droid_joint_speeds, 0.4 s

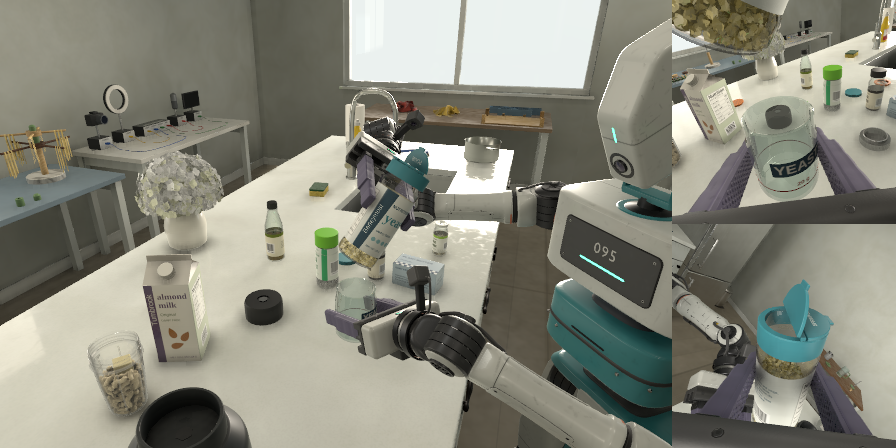R joints 80 33 -35 88 -75 64 -54, 558 -34 422, 32 92 -20, 81 -16 56, 62. L joints 73 22 -59 78 -75 49 -37, 598 -89 214, 23 -91 -34, -97 -24 0, 70. Torso joints 373. Base. Camera 818 551 686, -26 -87 -41, -96 30 -1

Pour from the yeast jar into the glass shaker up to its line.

[0.04, -0.22, -0.07, 0.00, -0.37, -0.40, -0.39, 0.59, 0.22, 0.36, 0.16, 0.45, 0.17, 0.27, 0.34, 0.52, 0.000, 0.000, 0.000, 0.000]
